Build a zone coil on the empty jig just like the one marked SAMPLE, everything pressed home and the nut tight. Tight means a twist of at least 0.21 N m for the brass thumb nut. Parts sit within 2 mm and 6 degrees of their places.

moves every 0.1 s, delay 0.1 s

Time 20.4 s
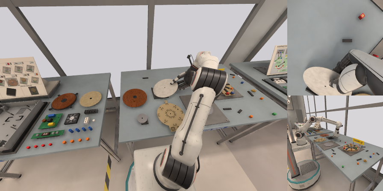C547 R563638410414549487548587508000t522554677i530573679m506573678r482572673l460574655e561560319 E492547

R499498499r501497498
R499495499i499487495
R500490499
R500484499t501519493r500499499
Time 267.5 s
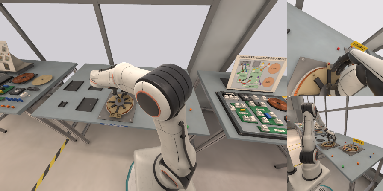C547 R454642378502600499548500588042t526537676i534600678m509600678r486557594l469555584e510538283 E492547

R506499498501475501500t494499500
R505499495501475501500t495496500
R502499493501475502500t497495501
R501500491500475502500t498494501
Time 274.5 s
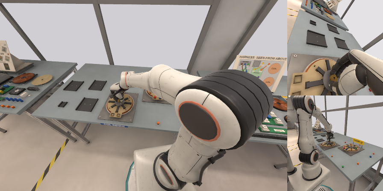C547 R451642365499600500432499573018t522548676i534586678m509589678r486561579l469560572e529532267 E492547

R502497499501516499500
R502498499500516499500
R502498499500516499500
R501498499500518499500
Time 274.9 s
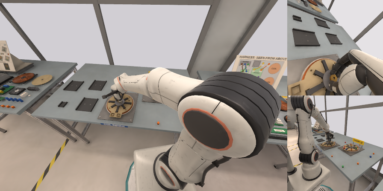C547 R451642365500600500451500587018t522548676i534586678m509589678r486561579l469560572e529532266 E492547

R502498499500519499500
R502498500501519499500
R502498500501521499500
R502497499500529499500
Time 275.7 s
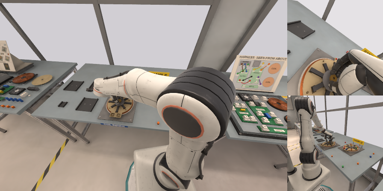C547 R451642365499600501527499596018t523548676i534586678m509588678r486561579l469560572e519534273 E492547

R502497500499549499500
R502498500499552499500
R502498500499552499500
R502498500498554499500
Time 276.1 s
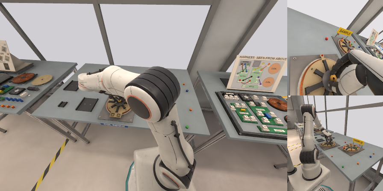C547 R451642366499600501590500544018t523547676i534585678m509587678r486561579l469560572e499544288 E492547

R503498500498556500500
R503498500499557500500
R503498500499558500500t500523492i497487495m500492496
R503498500498558501500
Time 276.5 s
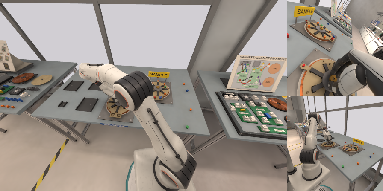C547 R451642366500600501596500472018t523546676i534584678m509586677r486561579l469560572e491554301 E492547

R503498499499554502500
R502498499499548502500
R502497499499544502500
R502497499499540502500
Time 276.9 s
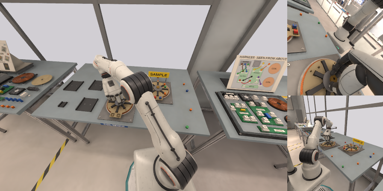C547 R451642366501600501538500407018t520546676i534584678m509587677r486561579l469560572e495561313 E492547

R502497499500535502500
R501497499500521503500
Rt505523492
R501497499
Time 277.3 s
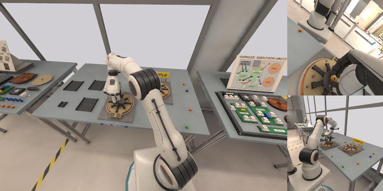C547 R451642366501600500498500400018t519546676i534584678m509588677r486561579l469560572e500558314 E492547

hold
Rt503518495i498491497m500493497
R501497499500498501500t501506499i499497499m500497499
R501497499500496500500t500499500i500501500m500501500
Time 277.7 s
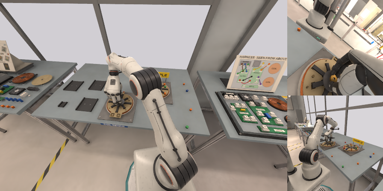C547 R451642366499600500498500400019t520546676i534584678m509588677r486561579l469560572e501558314 E492547

R501497499500492500500t500499500i500501500m500501500
R501498499500486500500t500499500i500501500m500502500
R501499499501474500500t500499500i500502500m500502500
R500500499501462500500t500495500i500507500m500506500r500499502l500499502
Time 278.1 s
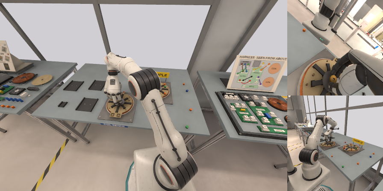C547 R451642366498600500514500401023t520543677i534586678m509590678r486561579l469560572e498559313 E492547

R499500499500454499500t500489500i500512500m500510500
R500501499500450498500t501490500m500507500r500497508l501497507
R500500499500446498500t501496500r500498505l502496506
R500499499501444499500r500496506l501498507
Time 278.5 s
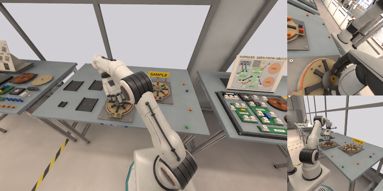C547 R451642366498600500575502434044t521533677i534598678m509599678r486558585l469557577e491558307 E492547

R501499498501442499500r500498505l501500505
R501499498501441498500l500501504
R501498498501442498500r500500503l500500503
R501498498501444499500r500501502
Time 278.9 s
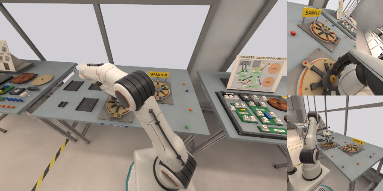C547 R451642366499600499600501504044t521534677i534599678m509599678r486556591l470556583e494549295 E492547

R501498498501446500500r500501502
R501498498501448501500
R501499498501450501500
R501499498501451501500
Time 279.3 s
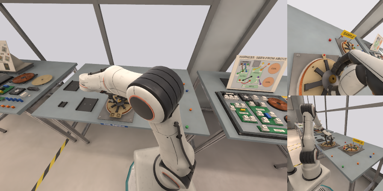C547 R451642366501600499558501581044t521534677i534599678m509599678r486557593l469556585e512536277 E492547

R502499498501451501500
R502498498501458501500
R502498498501467502500
R501499499501473502500
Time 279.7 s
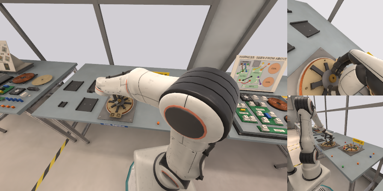C547 R451642365502600500496500600044t521534677i534599678m509599678r486557593l469556585e525532269 E492547

R502500499500475502500
R502500499500477501500
R502498500501480501500
R502498500500483502500
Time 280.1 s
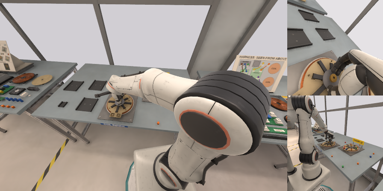C547 R451642365502600501460500592043t521534677i534599678m509599678r486557593l469556585e529532266 E492547

R502499500500484502500
R502500501500484501500
R502499501500485501500
R501499501500485501500
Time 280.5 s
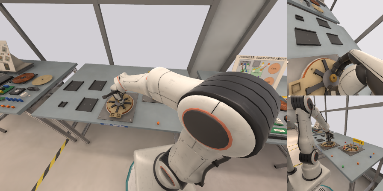C547 R451642365501600501439500579043t521534677i534599678m509599678r486557593l469556585e529532267 E492547

R501499500500485501500
R501500500499485501500
R502500500499483501500
R502500501500480501500
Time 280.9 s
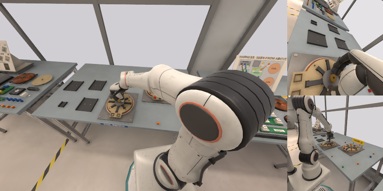C547 R451642365501600501422500563043t521534677i534599678m509599678r486557593l469556585e528532270 E492547

R501499501500479501500
R501499500499479501500
R501499500499476501500
R501500500499469500500
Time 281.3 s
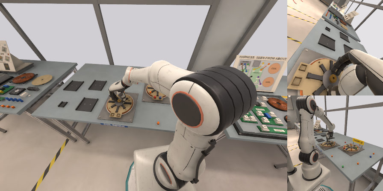C547 R451642365500600502406500534044t521534677i534599678m509599678r486557593l469556585e526533276 E492547

R502500501499464500500
R502500501499460500500
R501500501499454500500
R501501501498449499500
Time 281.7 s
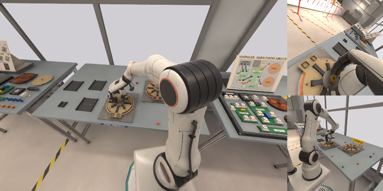C547 R451641366499600503402500478043t521534677i534599678m509599678r486557593l469556585e520538292 E492547

R502501501498448499500
R501501501498453499500
R501501500498469498500
R501501500498485498500
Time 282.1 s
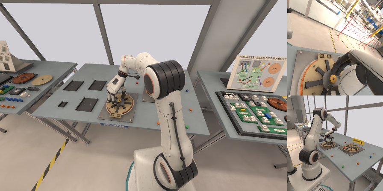C547 R451641366497600503441501419043t521534677i534599678m509599678r486557593l469556585e511548306 E492547

hold
hold
hold
hold
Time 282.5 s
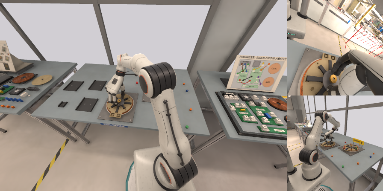C547 R451642366498600501448500415043t521534677i534599678m509599678r486557593l469556585e510550308 E492547

Rt500504500i500496500m500496500
Rt500505500i500495500m500495500
Rt500505500i500495500m500495500
Rt500504500i500495500m500495500
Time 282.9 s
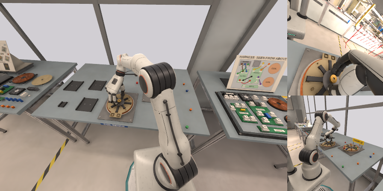C547 R451642366499600501448500415034t521539677i534594678m509594678r486557593l469556585e510550308 E492547

Rt500504500i500495500m500495500
Rt500504500i500495500m500495500
Rt500504500i500494500m500495500
Rt500504500i500494500m500501500
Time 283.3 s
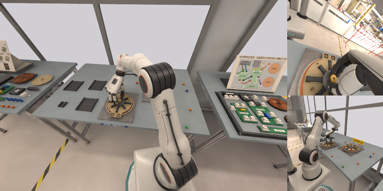C547 R451642366499600501447500415023t522544677i534587678m509590678r486557593l469556585e510550308 E492547

Rt500504500i500497500m500501500
Rt500505498i499497498m500495498l501500499
Rt501512496i498493497m500491497r500501496l501501496
Rr500500496
R501499499500504500500t501513497i499492498r500500496l501501496
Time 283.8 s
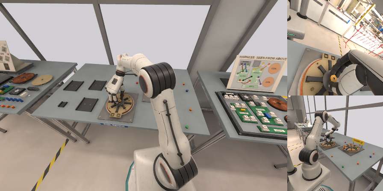C547 R451642366499600501447500415020t522546676i534586678m509589678r486557592l470556583e510550308 E492547

R502499499500517500500t501516496i499491498m499491497r500500496l501501497
R502499499500531500500t501516495i498491497r500500496l501501497
R502499498501543500500t502518494i498490496m499490496r500501496l500501497
R502499498501550501500t503521493i498489496m500488495r500501496l500500497
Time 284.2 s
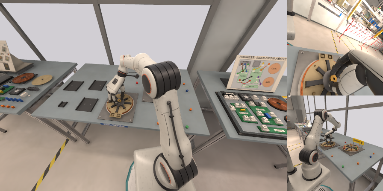C547 R451642366500600500423500436019t521547676i534585678m508589678r486557586l470558578e516543300 E492547

R502499499502550501500t503523492i498488496m500487495r499501496l500501497
R502499499502548501500r499501496l500501497
R502499498502543501500i497488496l500501497
R502499498502536501500r500502498
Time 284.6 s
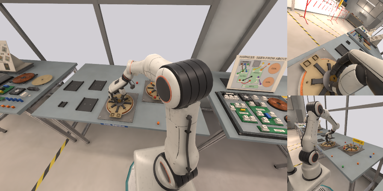C547 R451642366500600500400500505018t522547676i534585678m509589678r486558581l469559574e524535282 E492547

R502499499502530500500
R502499499502528500500
R502499499502524500500r499502499
R502499499501521499500
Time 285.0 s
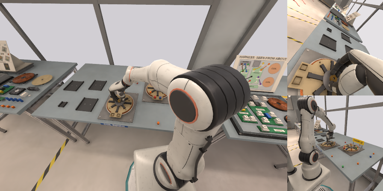C547 R451642366500600500412500548018t522547676i534585678m509589678r486560580l469559572e528533272 E492547

R502499499501518499500
R502499499501517499500
R503499499501516500500
R503499499501516500500
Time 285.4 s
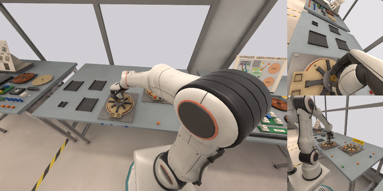C547 R451642365500600501429500570018t522547676i534585678m509589678r485561579l469559572e529532268 E492547

R502499499500516499500
R502499499500516499500
R502499499500516499500
R502499499500517499500
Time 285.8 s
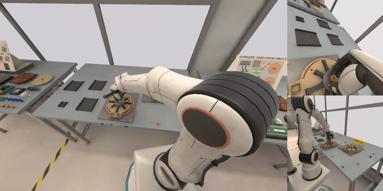C547 R451642365499600500445499584018t522548676i534586678m509589678r485561579l469559572e529532267 E492547

R502499499500518499500
R502499499500519499500t501522493
R502499499500519498500
R502499499500524498500
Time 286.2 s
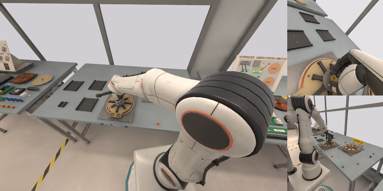C547 R451642365499600500473500596018t522547676i534586678m509589678r485561579l469559572e528532267 E492547

R502499499500533499500
R502499500500540499500
R502499500500545498500
R502499500500547498500
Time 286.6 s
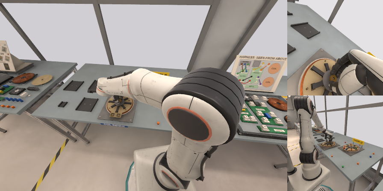C547 R451642366499600500524500597019t523547676i534585678m509588678r485561579l469559572e518534274 E492547

R502499500499549499500
R502499500499551499500
R502499500499552499500
R502499500499553499500t500524492
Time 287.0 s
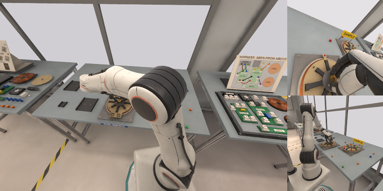C547 R451642366499600501584500554019t523546676i534585678m509588678r485561579l469559572e501542286 E492547

R503499500498554499500
R503499499498556500500
R503500499499558501500
R503500499499557501500
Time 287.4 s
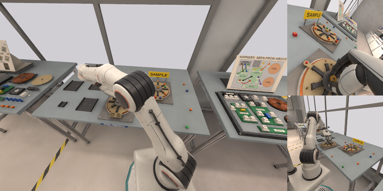C547 R451642366500600501596501473018t522546676i534584678m509587678r485561579l469559572e491555302 E492547

R502499499498556501500
R502499499498552501500
R503499499499548501500
R502499499500543502500
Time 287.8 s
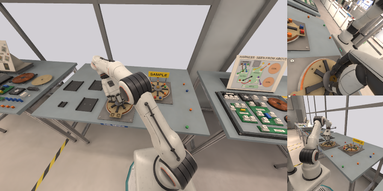C547 R451642366501600501547500412018t521546676i534584678m509588678r485561579l469559572e494561313 E492547

R502499499500539502500
R502499499500529503500
R502499499500514503500
hold
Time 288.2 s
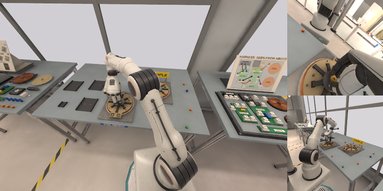C547 R451642366501600500500500400018t521546676i533584678m509588678r485561579l469559572e500558314 E492547

hold
R501499499500498501500t502519494i499492497m500490496
R501499499500496501500t500507498i499497499m500496499
R501499499500492500500t500499500i500501500m500501500l500500501
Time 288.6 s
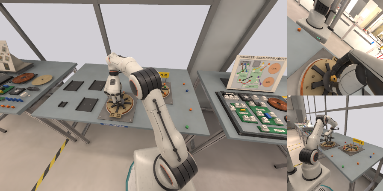C547 R451642366499600500499500400019t521546676i534584678m509588678r485561579l469559572e501558314 E492547

R501499500500485500500i500501500l500500501
R500499500500473500500t500499500i500502500m500502500l501500500
R500499499500463500500t499498500i500502500m500502500l501500500
R499500499501455500500t499495500i500506500m500505500r500499501l501499501
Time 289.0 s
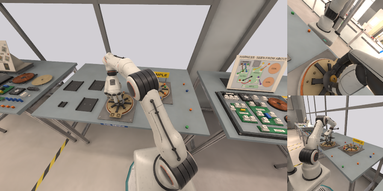C547 R451642366498600500529500404024t521543677i534587678m509590678r485561579l469559573e495560313 E492547

R500500499501449499500t499490500i500512500m500509500r501497504l501498505
R500499498501446498500t500492500i500510500r501495506l500499505
R500498498500444498500t501496500r500498508l501497505
R501498499501442498500l502497505
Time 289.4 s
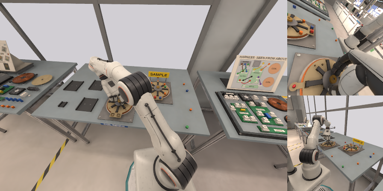C547 R451642366498600499587502451043t521534677i534598678m509599678r486557585l469557577e491556303 E492547

R501498499501442499500r500500504l501498504
R501498498501442499500r500500503
R501498499501444499500r500500503l500500502
R501498498501446500500r500500503l501500502
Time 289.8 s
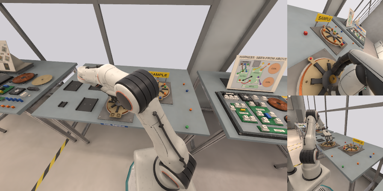C547 R451642366500600498594501535044t521534677i534599678m509599678r486557591l470555582e500543287 E492547

R501498498501448501500l501501502
R501498498501450501500
R501498498501451501500
R501498498501452501500
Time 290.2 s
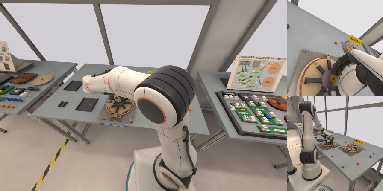C547 R451642366501600498542501591044t521534677i534599678m509599678r486557593l470555584e516534275 E492547

R502498498501458502500
R502498499501467502500
R502498499501473502500
R501499499501475502500
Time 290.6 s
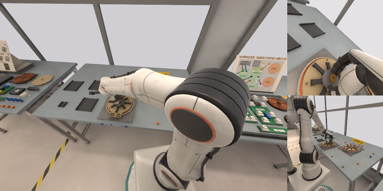C547 R451642365502600500485501599044t521534677i534599678m509599678r486557593l470556584e526532268 E492547

R502498500501477502500
R502498501500480501500
R502498500500483501500
R501499500500485502500
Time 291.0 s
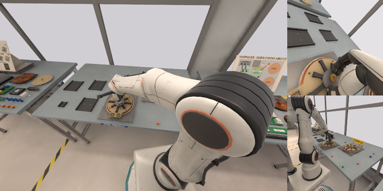C547 R451642365502600500454501589044t521534677i534599678m509599678r486557593l470556584e529532267 E492547

R501499500500485502500
R502499501500484501500
R502498501500485501500
R501498501500485501500
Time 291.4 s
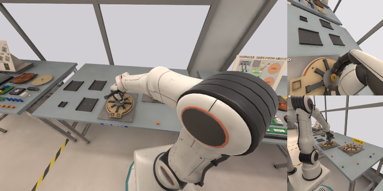C547 R451642365501600501434500575044t521534677i534599678m509599678r486557593l470556584e529532268 E492547

R501499501500485501500
R501499501500483501500
R502499501500480501500
R501499500500479501500
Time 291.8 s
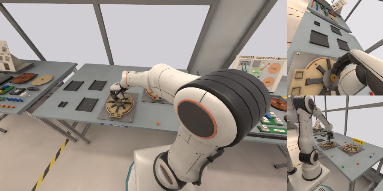C547 R451642365501600502418500557044t521534677i534599678m509599678r486557593l470556584e528532271 E492547

R501499500499479501500
R501499501499475501500
R502499501499469501500
R502499501499464500500
